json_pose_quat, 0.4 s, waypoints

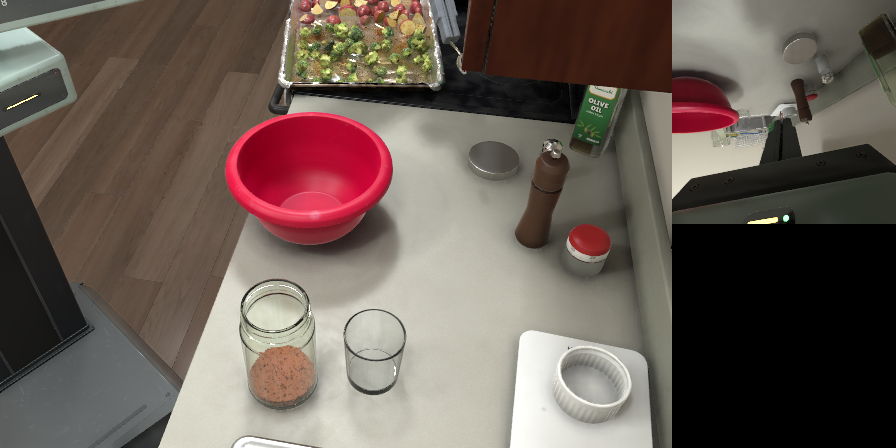R 516 712 216, 73 -45 -52, 52 85 0, 1. Camera 1102 -145 821, -49 49 -72, 71 70 0
{"arm": {"position": [0.516, 0.712, 0.216], "rotation": [0.471, 0.237, 0.839, -0.134], "gripper": 0.001}}

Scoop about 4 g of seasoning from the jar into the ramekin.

{"arm": {"position": [0.519, 0.699, 0.219], "rotation": [0.483, 0.265, 0.825, -0.126], "gripper": 0.000}}
